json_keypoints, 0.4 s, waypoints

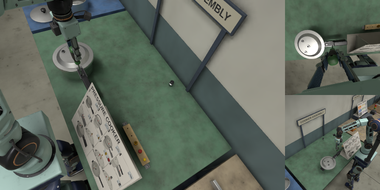R 312 308 1169, -1 0 -100, 17 -99 0, 30. Base. Camera 246 -271 1767, 32 39 -86, 86 -49 10
{"arm": {"points": [312.4, 308.3, 1289.0, 307.4, 333.0, 1169.0, 316.1, 283.4, 1169.0]}, "base": [0.0, 0.0, 0.000]}

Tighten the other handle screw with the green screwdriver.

{"arm": {"points": [313.9, 311.2, 1290.0, 295.0, 320.2, 1170.1, 331.3, 301.2, 1169.9]}, "base": [-0.1, 0.1, 0.000]}
